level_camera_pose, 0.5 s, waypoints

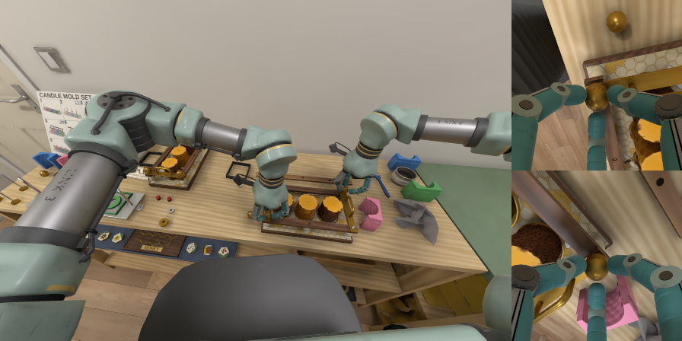R 307 452 369, 0 100 0, 98 0 21, 24, tips 0 -20 147, 17 10 147, -17 10 146. L 36 453 269, 0 100 0, -17 0 99, 24, tips 0 20 146, 17 -10 146, -17 -10 146. Base. Head -4 45. Camera 552, 0 71 70, 100 0 0
R577613342500600500598500521024t500500500i500500500m500500500 L509613317500600500483500599024t500500500i500500500m500500500 B500500500 E500500

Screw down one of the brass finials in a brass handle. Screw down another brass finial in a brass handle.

R577613342500600501598500522003t500507500i495497500m504497500 L509613317500600500483500599016t500496500i497502500m503502500
